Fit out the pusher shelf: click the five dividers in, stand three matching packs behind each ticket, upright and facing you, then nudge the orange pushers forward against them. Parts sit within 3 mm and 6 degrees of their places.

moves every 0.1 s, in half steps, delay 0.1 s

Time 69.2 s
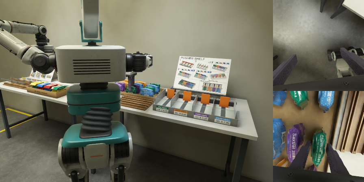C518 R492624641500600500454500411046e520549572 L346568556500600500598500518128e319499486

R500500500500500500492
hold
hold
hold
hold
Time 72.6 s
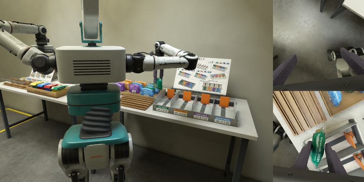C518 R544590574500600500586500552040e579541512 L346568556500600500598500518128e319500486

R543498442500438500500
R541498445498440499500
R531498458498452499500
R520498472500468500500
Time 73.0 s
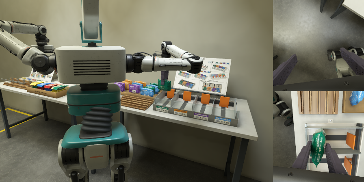C518 R553589562500600500554500584040e580543496 L346568556500600500598500518128e319500486

R511500486500484500500
hold
R500500500498500499500
hold
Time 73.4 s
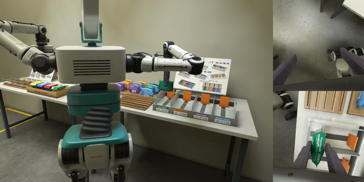C518 R555589559500600501545500589040e580543491 L346568556500600500598500518128e319500486

R500502500
R498524499
R497550498
R498566499e498506485 Le499500502
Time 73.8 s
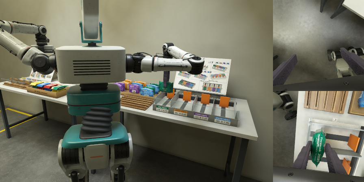C518 R555593559500600500545500589040e580543491 L346568556500600500598500518128e319500486

R501572498
R500568500
R498562499
R500550500
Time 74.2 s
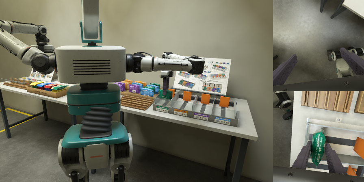C518 R555609559500600500545500589040e579543488 L346568556500600500598500518128e319500486

R500538500
R500520500
R500506500
hold
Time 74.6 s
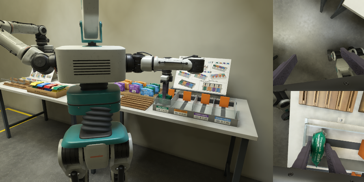C518 R555615559500600500545500589040e579543488 L346568556500600500598500518128e319500486

hold
R500502500500500500506
hold
hold
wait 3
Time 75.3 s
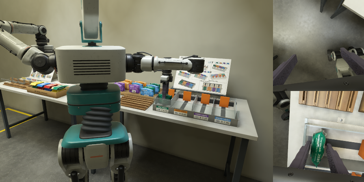C518 R555616559500600500545500589046e579543488 L346568556500600500598500518128e319500486

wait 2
R500474500
R500448504e500508500
R491432522e503510525
R481432545
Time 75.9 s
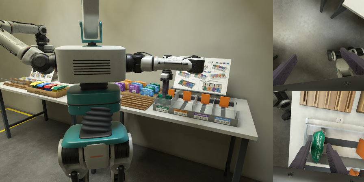C518 R555610559500600500545500589046e579543488 L346568556500600500598500518128e319499486

R469458573
R460488595
R456504605
R456506605
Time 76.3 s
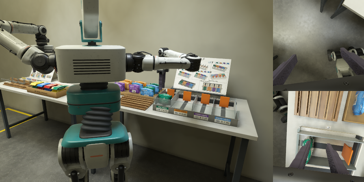C518 R549601574500600500545500589046e579541506 L346568556500600500598500518128e319499486

R456506605
R456506605
R455506606
R455506606
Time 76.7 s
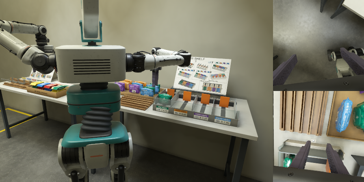C518 R540602594500600499545501589046e572539531 L346568556500600500598500518128e319499486

R460508602e439492587
R463512593e439492575
R475520567
R487528536
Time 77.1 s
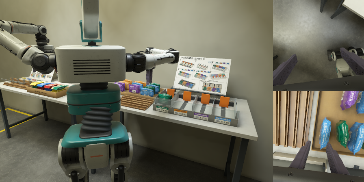C518 R529603619500600499545501589046e559538550 L346568556500600500598500518128e319499486

R499520513
hold
R502502501
hold
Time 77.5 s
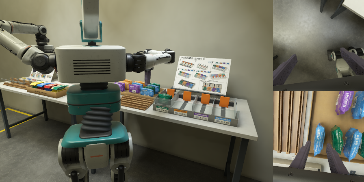C518 R527607623500600500545500589046e555539554 L346568556500600500598500518128e319499486

R500504500
R501522498
R503544499
R502556501
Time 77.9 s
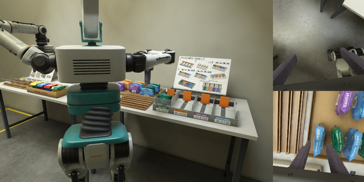C518 R527609623500600500545500589046e555540554 L346568556500600500598500518128e319499486

R500558500
R500552500
R500542500
R500524500
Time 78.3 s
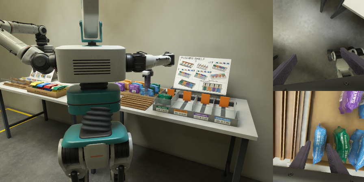C518 R528621623500600500545500589046e555545554 L346568556500600500598500518128e319499486

hold
R500500500
hold
R500500500500500500492
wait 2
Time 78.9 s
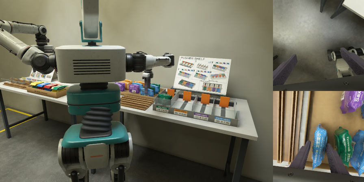C518 R527625623500600500545500589046e555546554 L346568556500600500598500518128e319499486

hold
hold
hold
R500474500
R500444500
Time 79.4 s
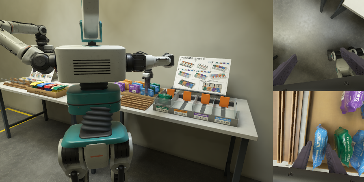C518 R527625623500600500545500589040e555546554 L346568556500600500598500518128e319499486

R500410500
R501390498
R508384491500506500500
R520394479500516500500
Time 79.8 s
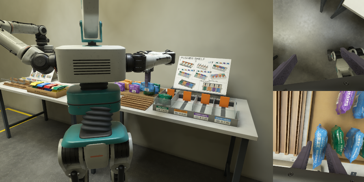C518 R528607623500600500545500589040e556540553 L346568556500600500598500518128e319499486

R545430458500536500500
R567468438499552502500
R576490427499558502500
R577498426498560499500
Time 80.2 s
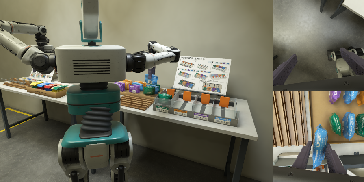C518 R537591615500600500566500575040e563536545 L346568556500600500598500518128e319499486

R576498427498560499500
R575498429500560500500
R576498427500560500500
R577498426497560501500
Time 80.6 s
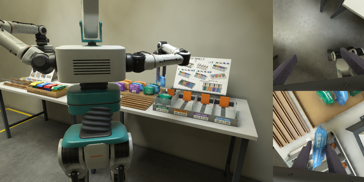C518 R554591599500600501593500538040e574538527 L346568556500600500598500518128e319499486

R576498427497560501500
R576498427500560500500
R576498427500560500500e511518426 Le500500500
R576498427498560499500
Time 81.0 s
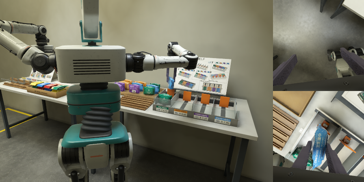C518 R571591582500600500600500492040e579541509 L346568556500600500598500518128e319499486

R576498427498560499500
R576498427498560499500
R576498427500560500500
R576498427500558500500e498484440
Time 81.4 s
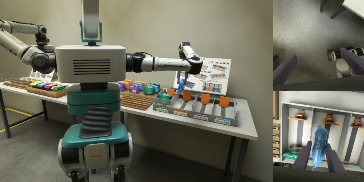C518 R588590566500600500586500449040e580544495 L346568556500600500598500518128e319499486

R576498427498558499500e495466440
R576496427498560499500e492460448 Le501494498
R576496427500560500500e489464453
R576496427500560500500e491470466
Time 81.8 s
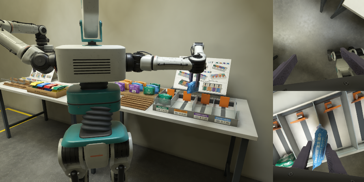C518 R603590553500600500559500419040e579539482 L346567556500600500598500518128e319499486

R577496430499560497500
R576498427499560497500
R576498427500558500500
R576498427500558500500
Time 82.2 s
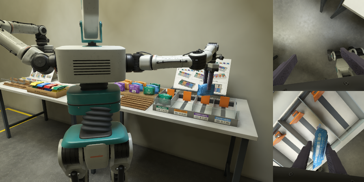C518 R622590535500600500511500401040e577534476 L346568556500600500598500518128e319499486

R574498431498558499500
R569498435498554499500
R553498448498542499500e506504520
R536498466499528497500
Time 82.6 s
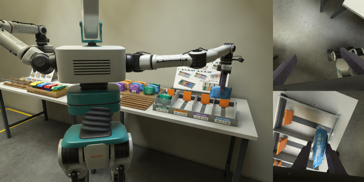C518 R638589519499600500467500406040e577533478 L346568556500600500598500518128e319499486

R517500485499514497500
R506500494
hold
hold
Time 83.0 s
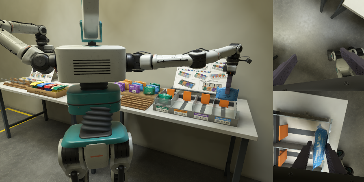C518 R643589514500600500455500411040e578534479 L346568556500600500598500518128e319499486

R500524500
R500552500
R500568500
R500572500
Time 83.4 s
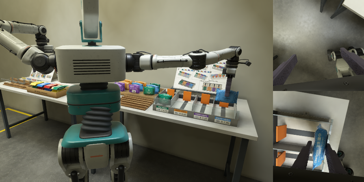C518 R643595514500600500455500411040e578535479 L346568556500600500598500518128e319499486

R500568500
R500560500
R499550502
R500538500
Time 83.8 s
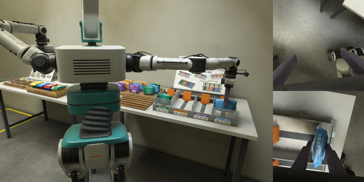C518 R643610514500600500455500411040e578540478 L346568556500600500598500518128e319499486

R498520499
hold
hold
hold
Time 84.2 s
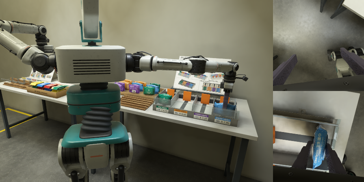C518 R643616514500600500455500411040e578542478 L346568556500600500598500518128e319499486

R500502500500500500506
hold
hold
hold
hold
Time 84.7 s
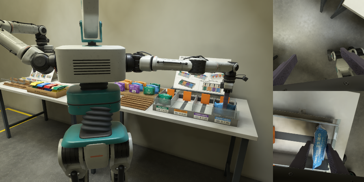C518 R643616514500600500455500411046e578542478 L346568556500600500598500518128e319499486

hold
R500472500e503498502
R498442503500498500500
R481428523500484500500
R460430546499466502500
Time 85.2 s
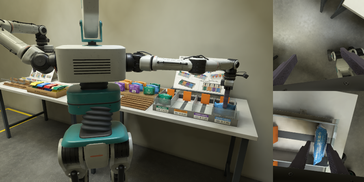C518 R643610515500600500455500410046e577541477 L346568556500600500598500518128e319499486

R440458569499452502500
R428488582500442500500e499500497
R423500586500438500500e503510507
R423500589500438500500
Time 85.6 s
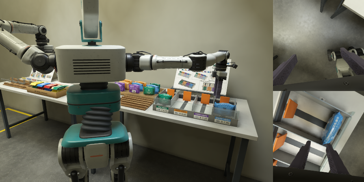C518 R631600528500600500488500401046e577537476 L346568556500600500598500518128e319499486

R422500591502438501500
R423500589501436503500
R424500587501438503500
R423502589501438503500e509508550
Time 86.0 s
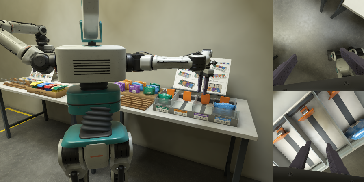C518 R614600547501600500535500406046e578538482 L346568556500600500598500518128e319499486

R423500589500438500500e507508556
R423500589500438500500e506508563
R423500586502438501500
R424500587502438501500
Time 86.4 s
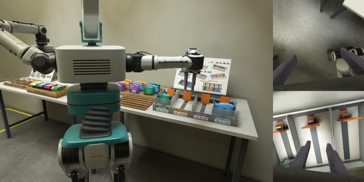C518 R597600567500600499575499433046e580539494 L346568556500600500598500518128e319499486

R424500587500438500500
R424500587500440500500
R423500589502440501500
R424500587502438501500
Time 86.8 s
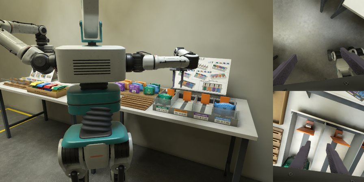C518 R580600586501600500597499475046e579540511 L346568556500600500598500518128e319499486

R424500587500438500500
R424500587500438500500
R423500589500438500500e457500588
R426500588502438501500e449494589
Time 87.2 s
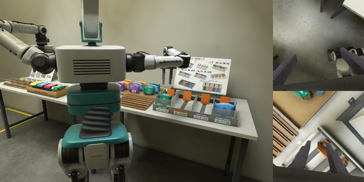C518 R563600605500600499597500522046e572542532 L346568556500600500598500518128e319499486

R427500587502440501500
R430500581502444501500
R444500564503454499500
R462500542503468499500
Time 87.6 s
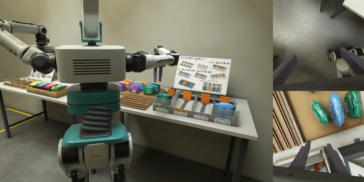C518 R547600624499600499578501563046e558542551 L346568556500600500598500518128e319499486

R483500520501484498500
hold
hold
hold
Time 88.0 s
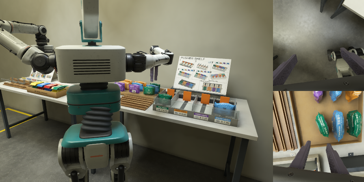C518 R541600630500600500567500574046e553541556 L346568556500600500598500518128e319499486

hold
B503500502
B513500509
B527500518
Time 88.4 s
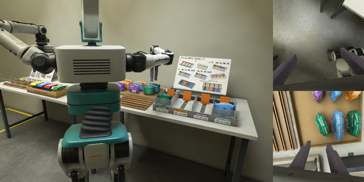C518 R541600630500600500567500574046e553541556 L346568556500600500598500518128e319499486

B540501527
R497504505 B550502534
B557502539
R497500501 L498500499 B560502542
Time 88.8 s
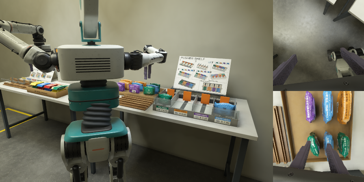C518 R526600652500600500562500579046e543541580 L336568564500600500597500526128e315499492

B560502542
B556502539
R500498500 B549502534
B540501528
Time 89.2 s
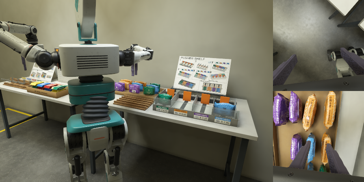C518 R496600687500600500551500586046e522541617 L319568575500600500593500538128e308499501

B528501519
B514500510
R505498496 L503498499
hold
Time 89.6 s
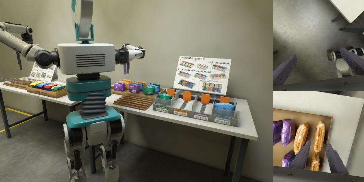C518 R480600702501600499546500589046e510541635 L310568580500600500590500543128e303499505

hold
hold
hold
hold
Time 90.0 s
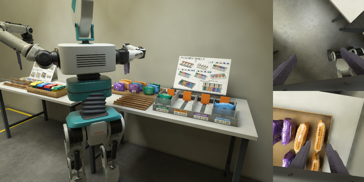C518 R480600702500600500546500589046e511541634 L311568580500600500590500543128e304499505

R500502500
R498516503
R497530505
R497534505
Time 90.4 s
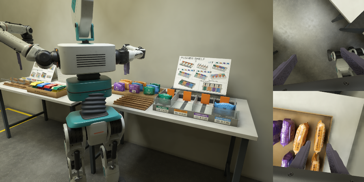C518 R480602702500600500546500589046e510542634 L311568580500600500590500543128e304499505

R497528505
R498516503
hold
hold
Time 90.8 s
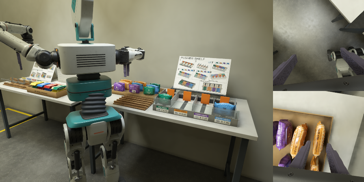C518 R479607703500600500546500589046e509544635 L311568580500600500590500543128e304499505

hold
hold
hold
R501498498
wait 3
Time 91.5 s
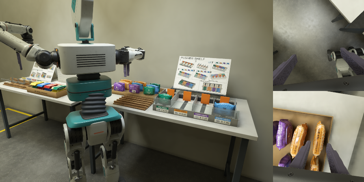C518 R480607703500600500546500589046e510544634 L311568580500600500590500543128e304499505

R500524500
R501546498
R501558498
R500558500
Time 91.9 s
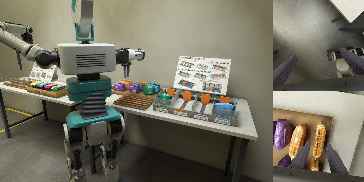C518 R480612703500600500546500589046e510546634 L311568580500600500590500543128e304499505

R500554500
R500544500
R500524500
hold
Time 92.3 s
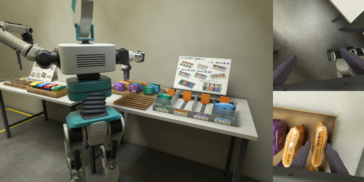C518 R480624703500600500546500589046e509550634 L311568580500600500590500543128e304499505

hold
R502500501500502500492
hold
hold
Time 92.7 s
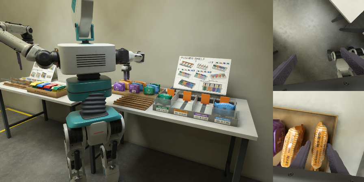C518 R480625703500600500546500589046e509551634 L311568580500600500590500543128e304499505

hold
hold
hold
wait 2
R500470500
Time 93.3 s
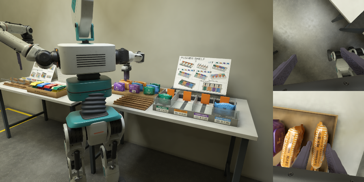C518 R480625703501600500546500589040e509551634 L311568580500600500590500543128e304499505

R500438500
R500406500
R501386498
R510382487499510502500
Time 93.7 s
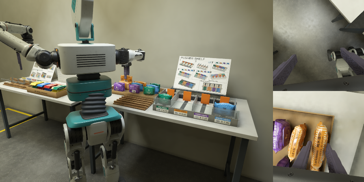C518 R480613703500600500546500589040e510546634 L311568580500600500590500543128e304499505

R524396470500526500500
R542434451500542500500
R556472436500556500500
R562494430499562502500
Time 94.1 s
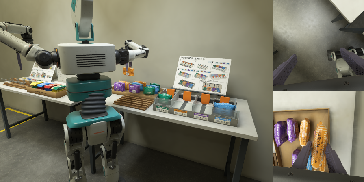C518 R487591695500600500566500575040e517539631 L311568580500600500590500543128e304499505

R563500429499564502500
R563500429497564501500
R562498428498564499500
R562498428500564500500
